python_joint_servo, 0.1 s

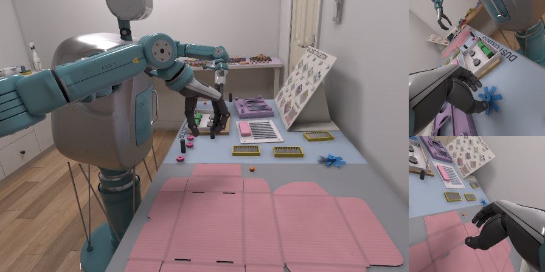R joints 96 95 -63 131 98 -65 8, 428 -335 167, 0 0 -100, 86 50 0, 36, tips 16 21 125, 24 72 125, 6 72 125. L joints 74 88 -66 111 122 -68 -71, 412 352 48, 0 -1 -100, -8 100 -1, 36, tips 15 -21 124, 24 -72 125, 6 -72 125. Torso joints 167. Base. Camera 513 -970 418, -13 91 -39, 99 11 -6
right.servo_j([1.667, 1.664, -1.102, 2.289, 1.705, -1.143, 0.134])
right.gripper.move(0.036)
right.move_thumb(0.016, 0.021, 0.125)
right.move_index(0.024, 0.072, 0.125)
right.move_middle(0.006, 0.072, 0.125)
left.servo_j([1.297, 1.533, -1.154, 1.938, 2.124, -1.192, -1.238])
left.gripper.move(0.036)
left.move_thumb(0.015, -0.021, 0.124)
left.move_index(0.024, -0.072, 0.125)
left.move_middle(0.006, -0.072, 0.125)
torso.move(0.167)
base.move(0.000, 0.000, 0.000)

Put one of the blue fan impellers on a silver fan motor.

right.servo_j([1.667, 1.662, -1.102, 2.289, 1.703, -1.144, 0.136])
left.servo_j([1.274, 1.525, -1.168, 1.928, 2.116, -1.165, -1.259])
left.move_thumb(0.015, -0.022, 0.124)
